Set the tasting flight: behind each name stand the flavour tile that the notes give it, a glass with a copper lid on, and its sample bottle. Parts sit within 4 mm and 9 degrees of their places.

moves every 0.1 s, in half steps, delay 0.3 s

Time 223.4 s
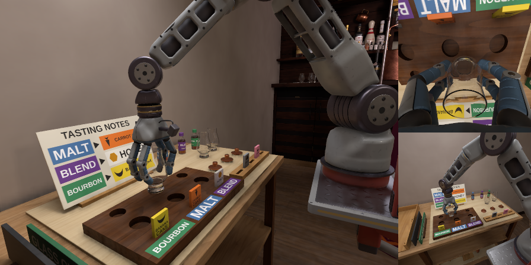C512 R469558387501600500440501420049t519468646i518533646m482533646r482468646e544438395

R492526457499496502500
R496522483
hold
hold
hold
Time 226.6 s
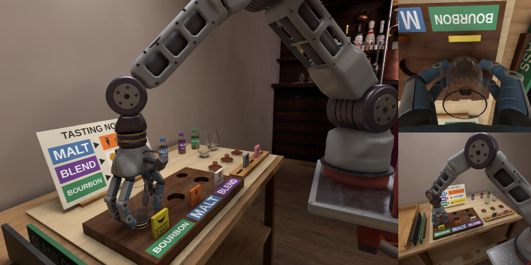C512 R465569365501600500445500416055t519465646i518536646m482536646r482465646e536448384

hold
hold
R500492500
R500480500
R500454500
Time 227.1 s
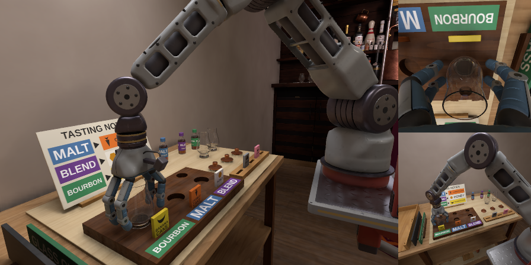C512 R465569365501600500445500416079t519452646i518548647m482548646r482452646e536448384

R500426500
R502408507
R504408519
R512426544
R521448575
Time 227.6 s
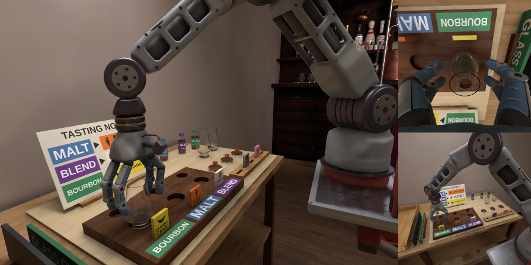C512 R464558365501600500445500416080t519452646i518548647m482548646r482452646e539444385

R530472598
R532486611
R535496613
R535500616
R535500616
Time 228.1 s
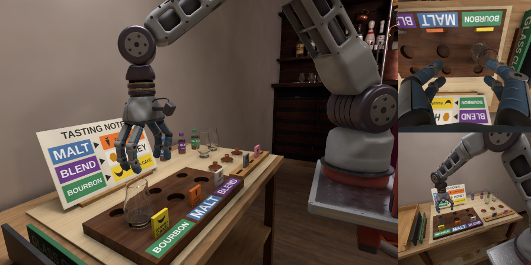C512 R469544381501600500445500416080t519452646i518548646m482548646r482452646e549435393

R535500616
R537500615
R534502615
R534502615
R535502616
